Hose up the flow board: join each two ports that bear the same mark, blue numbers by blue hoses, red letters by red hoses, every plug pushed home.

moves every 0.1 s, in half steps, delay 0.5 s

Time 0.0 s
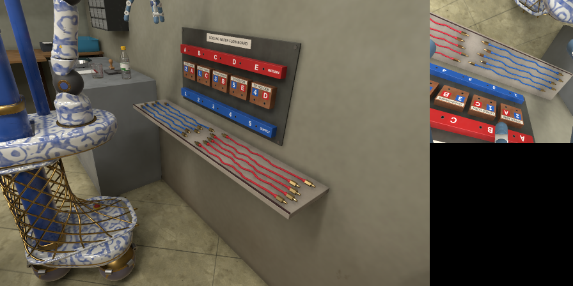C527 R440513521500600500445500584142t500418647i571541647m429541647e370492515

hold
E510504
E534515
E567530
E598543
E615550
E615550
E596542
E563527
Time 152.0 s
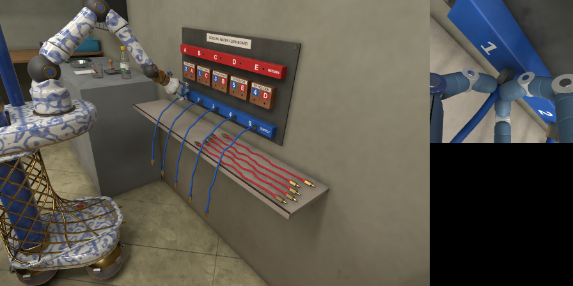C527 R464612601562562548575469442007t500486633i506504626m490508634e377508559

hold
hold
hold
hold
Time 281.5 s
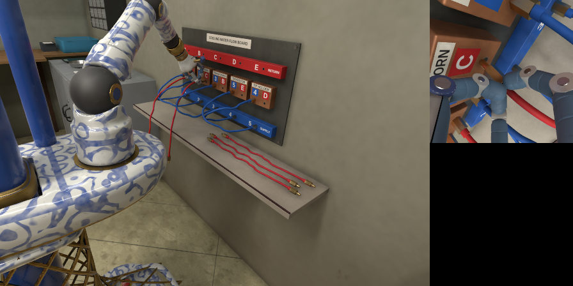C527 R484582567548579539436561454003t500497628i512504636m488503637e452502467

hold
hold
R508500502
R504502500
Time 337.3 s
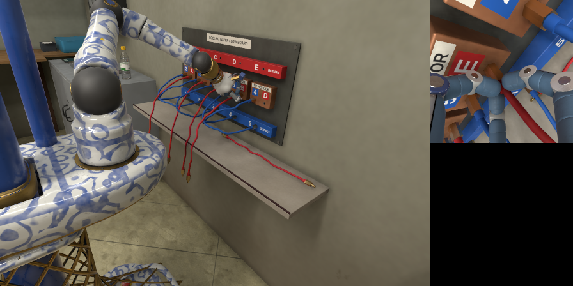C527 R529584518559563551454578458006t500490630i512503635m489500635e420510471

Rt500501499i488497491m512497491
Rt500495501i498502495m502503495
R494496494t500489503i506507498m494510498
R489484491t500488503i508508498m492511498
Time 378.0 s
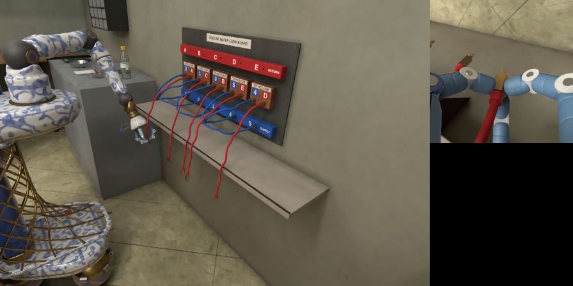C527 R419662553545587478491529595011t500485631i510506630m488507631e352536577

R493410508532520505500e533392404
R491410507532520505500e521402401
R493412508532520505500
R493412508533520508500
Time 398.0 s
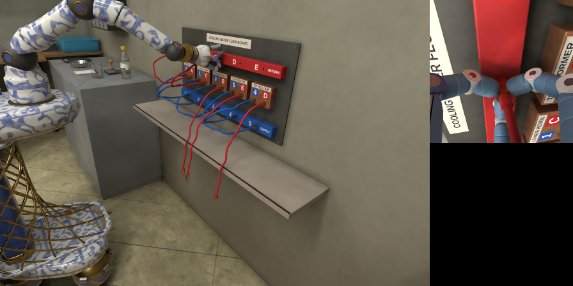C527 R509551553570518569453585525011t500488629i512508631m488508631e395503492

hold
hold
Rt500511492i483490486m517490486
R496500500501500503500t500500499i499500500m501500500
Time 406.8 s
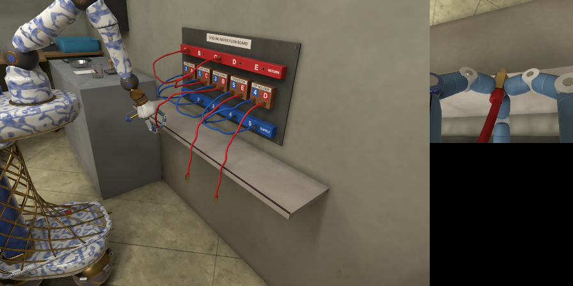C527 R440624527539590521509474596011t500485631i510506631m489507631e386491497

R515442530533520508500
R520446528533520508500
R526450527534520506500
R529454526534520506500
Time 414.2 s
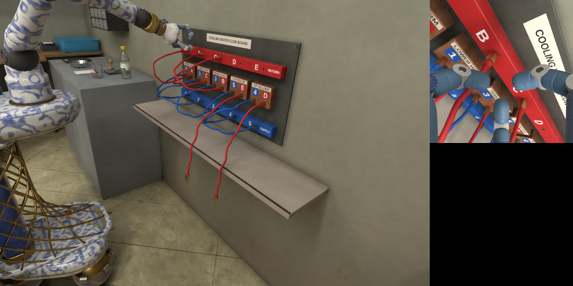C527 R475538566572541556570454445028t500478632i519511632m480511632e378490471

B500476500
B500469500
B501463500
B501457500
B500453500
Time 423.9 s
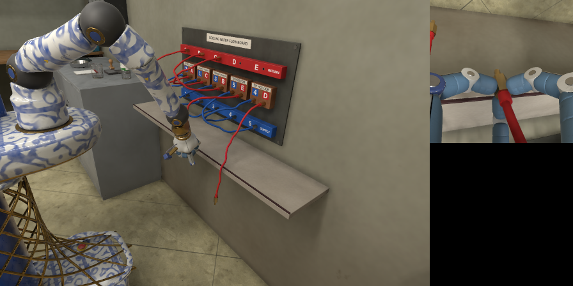C527 R484632472514589544461464585011t500486631i512507631m488506630e438510412

R532430505493484468500
R533436510493484468500
R537442512495486469500
R539446516496486467500i484491488m516494489
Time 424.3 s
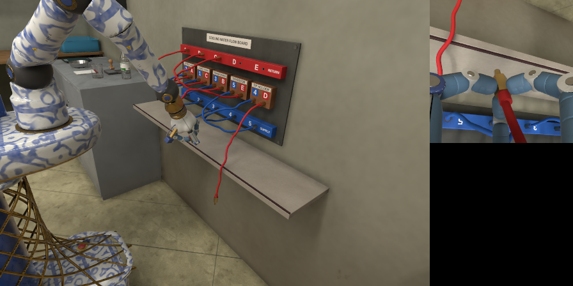C527 R487608470532585543442482580011t500486631i512507631m488506630e424492410

R542450520494484466500
R543452521493484468500
R544452519493484468500
R544450519494484466500
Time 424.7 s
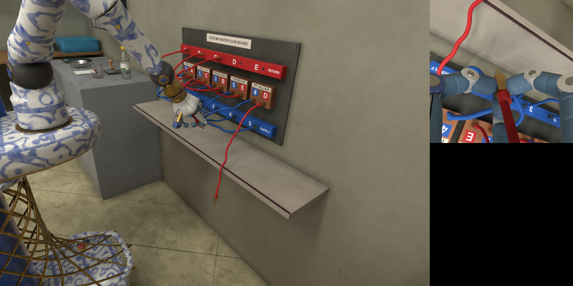C527 R495593471546577543431501572011t500486631i512507630m488506630e418486411

R543450521494484466500e507510492
R543452521496484467500e510512492
R544452519496484467500e511514493
R545452522494484466500e516516493
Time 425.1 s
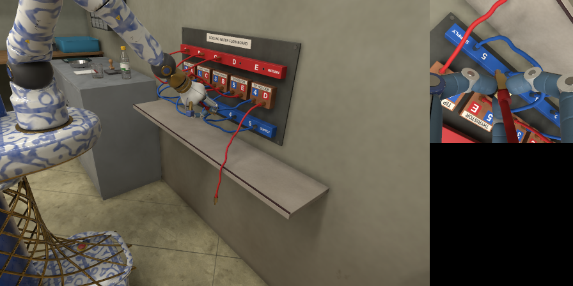C527 R503583475557568546426519565011t500486631i512507630m488506630e417485412

R544456524494486466500e520520493
R545460526493486468500e524524495
R547460527493484468500e528530496
R549462531496484467500
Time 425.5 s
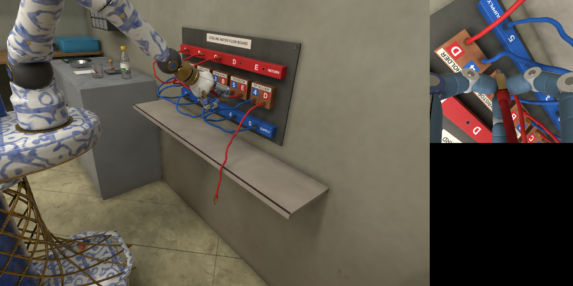C527 R514570480568553551427543553011t500486631i512507630m488506630e419487411

R550466534496484467500
R547470535493484468500
R544474535495486469500
R540478531496488475500
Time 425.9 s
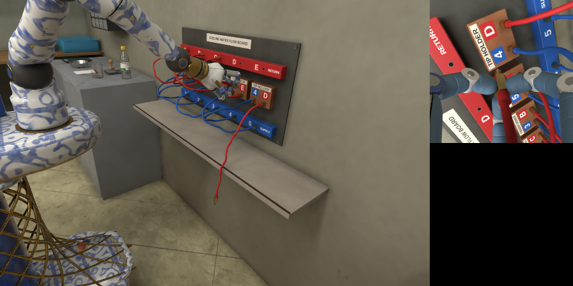C527 R523561485572540556433561543011t500486631i512507630m488506630e422491410

R528486523498492483500m516495490
R516492512499496490500e514524499
Re505512499
hold
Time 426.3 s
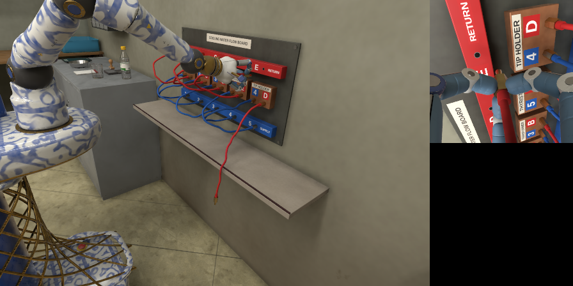C527 R534553492573525564445577532011t500487631i512507631m488506630e430499410

hold
hold
R510502503502500497500t500517486i477486479m523490480
R519504507505500496500t500521481i473484471m527488473
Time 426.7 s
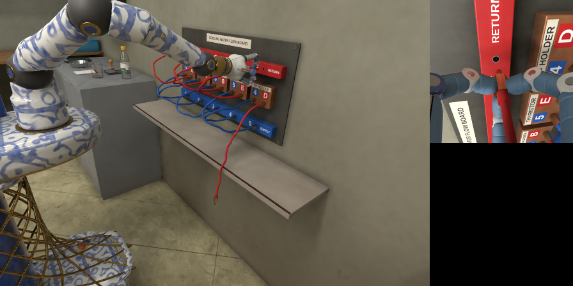C527 R541550497571516568455585527011t500487631i512507631m488506631e435507410

R521504508504500498500i473484470m528487472
R517500507t500521480
R511498509
R509498508
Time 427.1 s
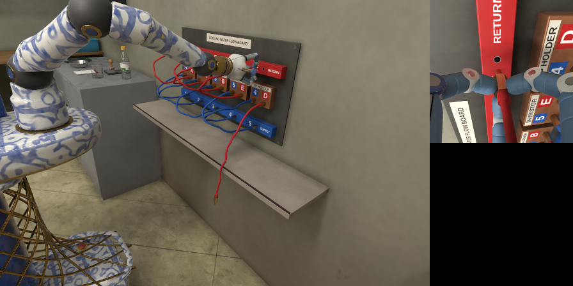C527 R541550498571515569456586527011t500487631i512507631m488506631e436509410

R509500508500500500500
R509498505
R504500505
hold
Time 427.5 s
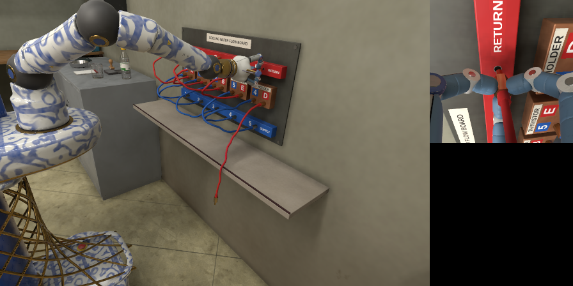C527 R545550499571513569457586528011t500487631i512507631m488506631e439512411

R502500504
hold
R504500505
R509500508
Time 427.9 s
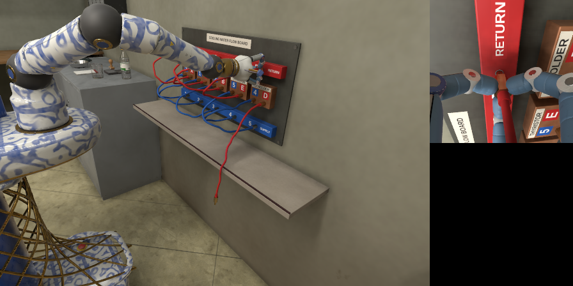C527 R547550500571513569457586528011t500487631i512507631m488506631e440514412

R513500513
R519500516e514520508
R520500517
R521502519
R523504520t500519483i472483470m527483469
R521504519
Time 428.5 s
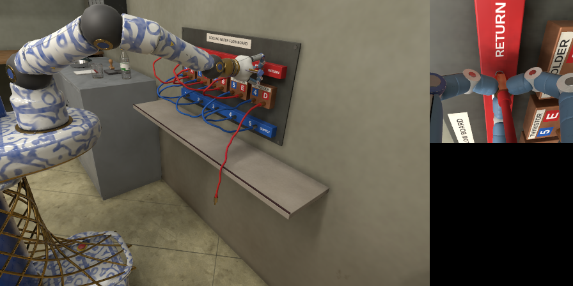C527 R547550500571513569457586528011t500488631i512507631m488506631e440514412

hold
R508502510t500518486i472483470
R504502505
R497502501
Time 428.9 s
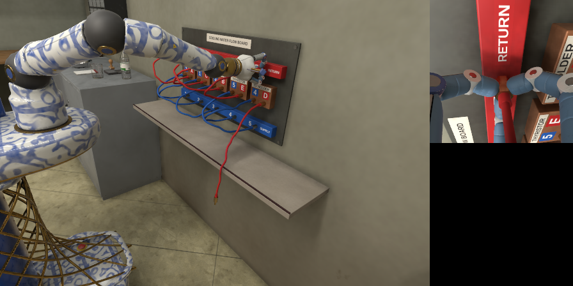C527 R549550501571513569457586528011t500488629i513508630m489508631e442517413

R494502499
R494500499
Rt500519484m527484469
hold
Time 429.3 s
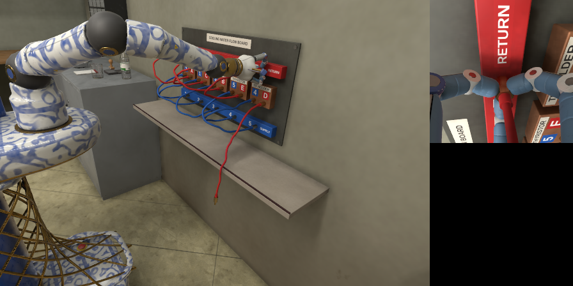C527 R550550502571513569457586528011t500488629i512508631m489508631e442517413

hold
Rt500511492i483490486m516490486
Rt500500499i499500500m501500500
R495500497t500499500i501500500m499500500
R493496496t500498500i501501500m499501500
R487486490t500498500i501501500m499501500
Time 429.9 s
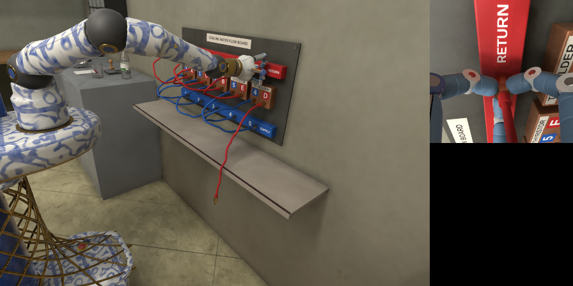C527 R549550502571512569457586529010t500488629i512507631m489507631e442516413

R476476481501502503500t500497500i501501499m498501499
R457472467499506509500t500491501i506504499m492505499
R439472455496512519500t500490502i507504498m491505500
R426478447496518526500t500492502i506504499m493504501
R423488445496522530500i503502501
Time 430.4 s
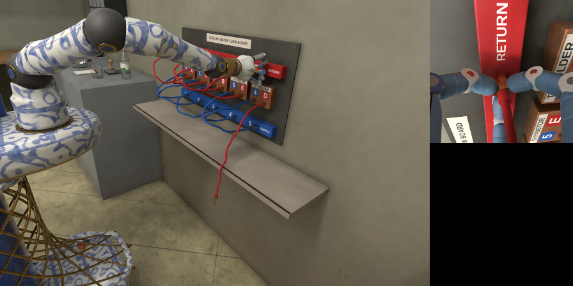C527 R548549501571513569457586528016t500485630i515509633m487508632e441515412

R428498448498524531500e414410524
R433506452499524530500t500499501
R438512456499526530500
R440518460499526530500
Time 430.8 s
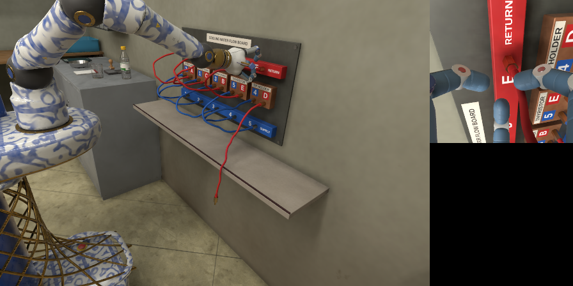C527 R536544492574522563450581531033t500476631i522513632m479512632e428496411

R442520464498526527500
R445524463498528527500
R448528467501528526500
R448536467501528526500
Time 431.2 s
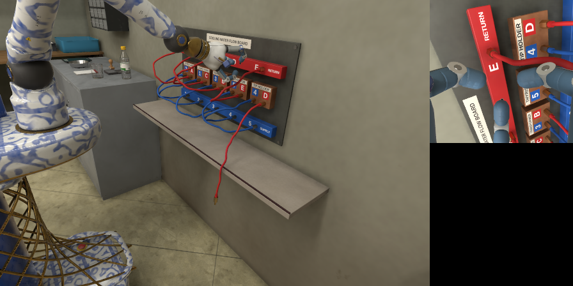C527 R521546481578539549440569541036t500474633i523513633m478513632e410478418

R449548468501528526500
R453560473501528526500
R464578479501526522500
R475592483502524517500
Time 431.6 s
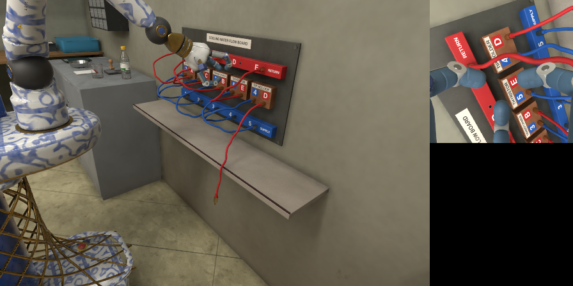C527 R509552473577555533437556553036t500474633i523513633m478513632e398470429

R485600489502522513500
R491606495501518510500e572532531
R497608498500516507500e581540524
R497608498501516505500
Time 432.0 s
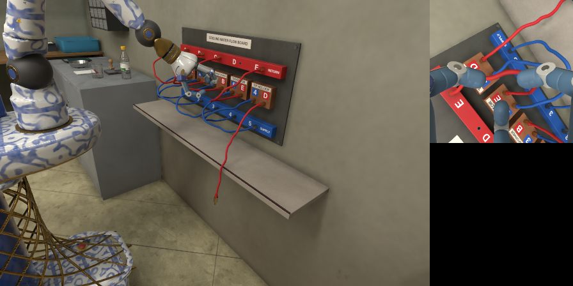C527 R499566466571568519440544566036t500474633i523513633m478513632e396468440

R496606500501514505500
R496604500500514507500
R497604501503516506500e573568522
R497606501503516506500e570574518
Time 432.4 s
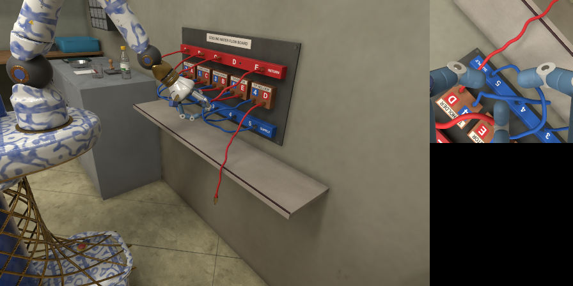C527 R496589464568573510447539575036t500474633i523513633m478513632e411475447

R496606500501514505500e565578520
R496604500501514505500e560582521
R496604500503516506500e553584517
R496604500503516506500e546588516
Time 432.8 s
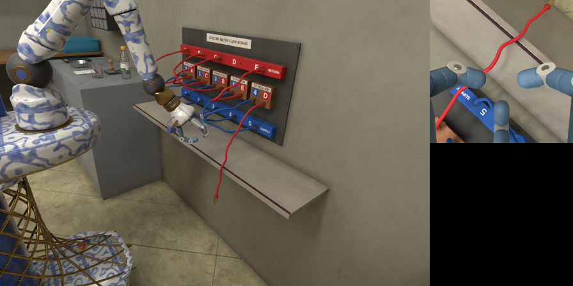C527 R496610464565576504453536581036t500474633i523513633m478513632e424484452

R496600500501514505500e539588516
R497590501501512505500
R497568501502510504500
R497544501501506503500
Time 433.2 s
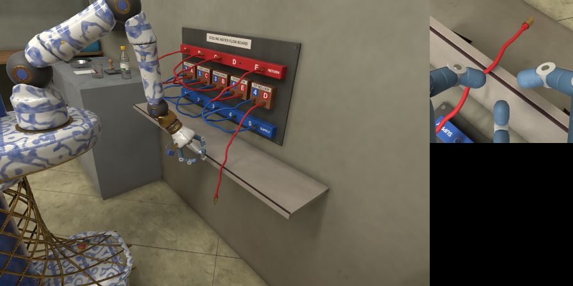C527 R495633464562579498461532586036t500474633i523513633m478513632e438502456

R498520499
hold
R500500500
hold
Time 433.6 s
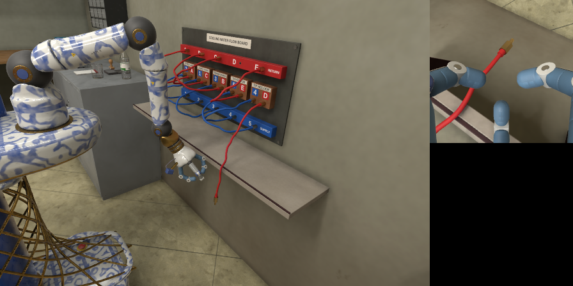C527 R494655464558581493469529591036t500474633i523513633m478513632e447521459

R502500501
R509508501501502503500
R516520500500504504500
R528536500497504505500
R538548502496506507500e504550525
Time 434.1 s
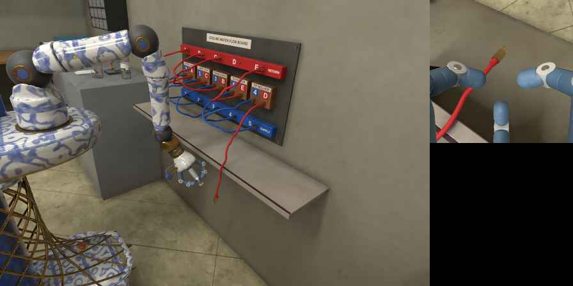C527 R493659464557582492471529591036t500474633i523513633m478513632e449526461

R543554502496508507500e501558531
R543554502496508507500e495562541
R539544500497506505500e491558543
R538534499498504503500e491552534
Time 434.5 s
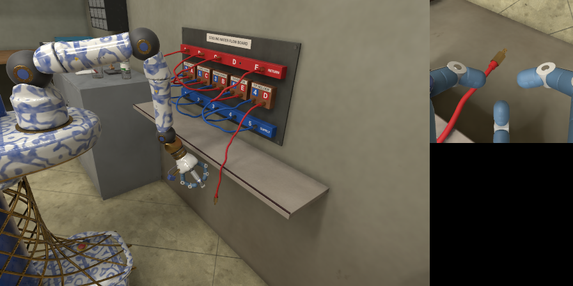C527 R497664464554583490472529591036t500474633i523513633m478513632e449531463

R530522497e496538519
R523512497
R514504496
R505500499
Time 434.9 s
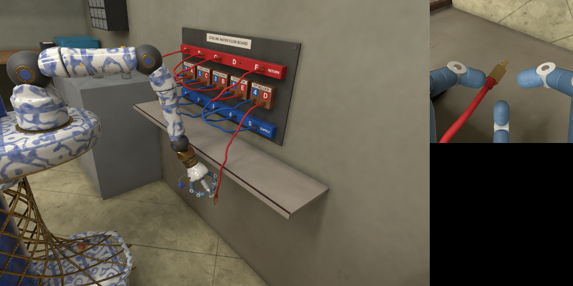C527 R506675464549586485475530592036t500474633i523513633m478513632e448544471

hold
hold
R499500497t500503500i497498500m502499500
R498502496500502500500t500506500i495497500m504498500
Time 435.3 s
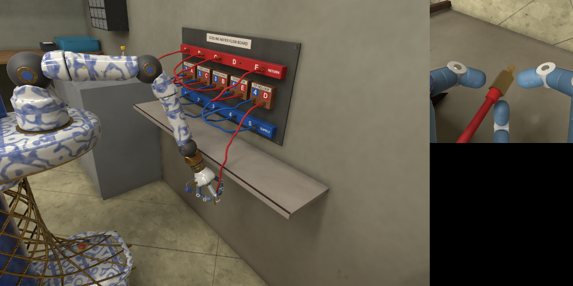C527 R511679463548586484476531592036t500474633i523513633m478513632e447550474

hold
Rt500504500i495497500m504497500
Rt500503500i495497500m504497500
Rt500503500i495497500m504497500
Rt500504500i495497500m504498500
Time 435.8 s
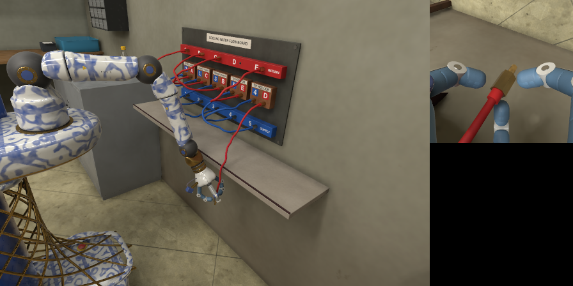C527 R511679463548586484476531592035t500474633i522513633m478513632e447550474

Rt500504500i495497500m504498500
Rt500500499i498499499m502499500
Rt500504496i493496494m507496495
Rt500510493i487492489m513492489
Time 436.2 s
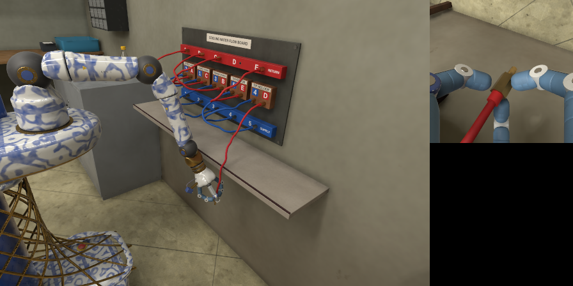C527 R511679462548586484477531592023t500480633i517510633m483510632e447550474

R490490497503502499500t500514490i483490485m518489484
R477478496506504501500i485491488m516490487
R461460496511506502500t500512492m515490488
R442444496514510504500e513418434
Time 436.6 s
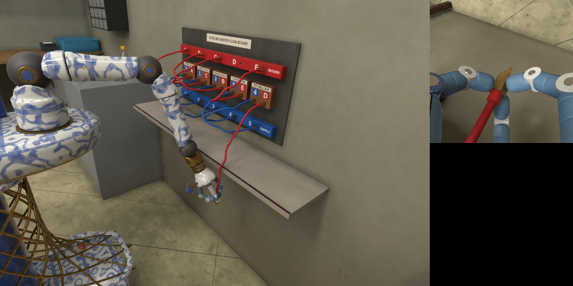C527 R511679462548586484477531592016t500483633i512507633m486508633e447550474

R433428500520512505500
R434418505523514504500
R444412516526516506500
R454408524530518508500
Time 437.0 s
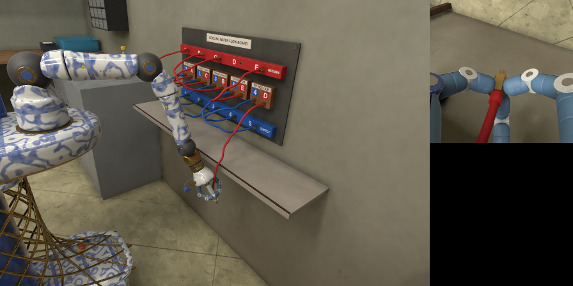C527 R508676462548587485479528594011t500484631i510506631m488507631e449542468

R462406529530520508500e469412442
R468404535530520508500e462416445
R470404536533520508500e455420450
R470404536533520508500m514489488e450426454
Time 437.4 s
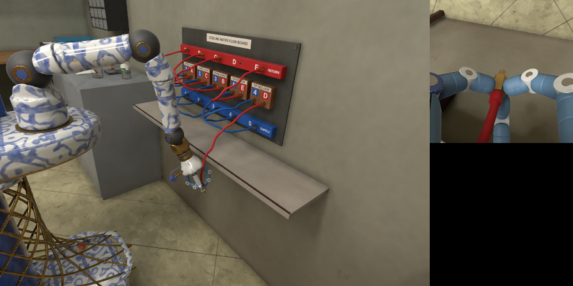C527 R494659463545589494488513598011t500484631i510506631m488507631e448521453

R470404536533520508500e446430457
R470406538533520508500e443436459
R474408536533520508500
R480412534533520508500
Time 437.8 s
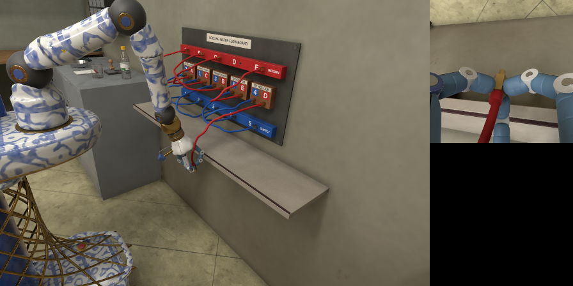C527 R487641469541591506500493600011t500484631i510506631m488507631e443507444

R488420532533520508500
R498428531533520508500
R508434530534518506500
R515440530534518506500
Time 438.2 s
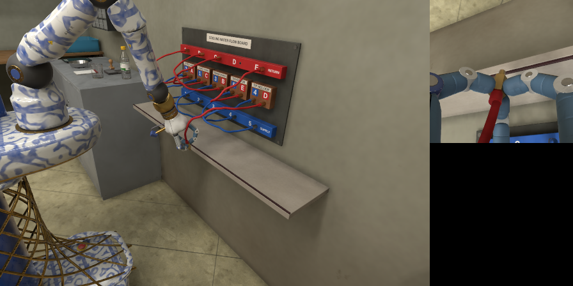C527 R480620478538590522516470594011t500484631i509505631m488507631e431491435

R521446527533520508500i487492489m514488487
R526452527533520508500
R530454527532520505500
R532456524532520505500
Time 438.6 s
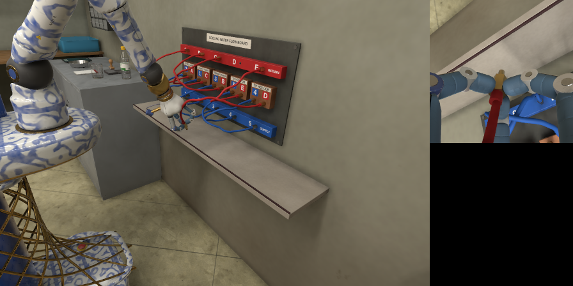C527 R477600486539584538534449579011t500484631i509505631m488507631e419482425

R532458524532520505500
R532458524532520505500
R534458525532520505500
R531458525532518505500e524562444
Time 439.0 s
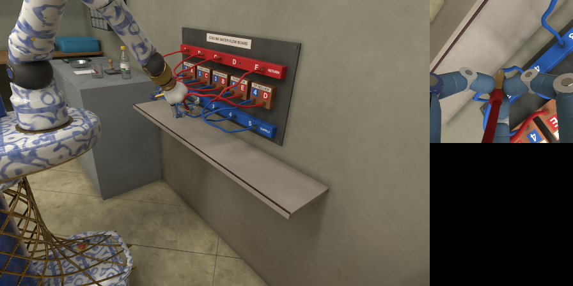C527 R481590492540577550546436561011t500484631i509505631m488507631e417483418

R531458525532518505500
R531458525532520505500
R533460526532520505500t500513491i488492490
R535460527530520504500
